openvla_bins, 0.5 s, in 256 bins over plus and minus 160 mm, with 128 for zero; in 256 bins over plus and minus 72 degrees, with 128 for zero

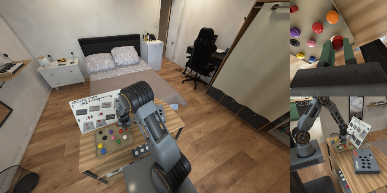R -151 245 776, 0 74 67, 100 -2 2, 23. Base. Camera 817, 0 -74 -67

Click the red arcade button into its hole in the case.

189 78 179 128 128 128 0 128 128 128
